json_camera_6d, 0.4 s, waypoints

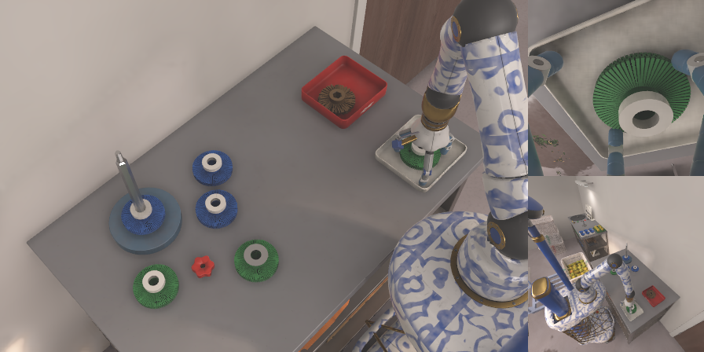R 387 -41 1451, 4 54 84, 9 -84 54, 110, tips 0 -62 147, 56 32 147, -55 32 147. Base. Camera 1232, -3 -54 -84
{"arm": {"position": [0.387, -0.041, 1.451], "rotation": [-0.995, -0.059, 0.083, 0.094, -0.838, 0.538], "gripper": 0.110, "thumb": [0.000, -0.062, 0.147], "index": [0.056, 0.032, 0.147], "middle": [-0.055, 0.032, 0.147]}, "base": [0.000, 0.000, 0.000]}

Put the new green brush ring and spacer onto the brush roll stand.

{"arm": {"position": [0.387, -0.041, 1.452], "rotation": [-0.995, -0.058, 0.083, 0.094, -0.837, 0.539], "gripper": 0.092, "thumb": [0.000, -0.056, 0.147], "index": [0.045, 0.026, 0.148], "middle": [-0.044, 0.025, 0.148]}, "base": [0.000, 0.000, 0.000]}
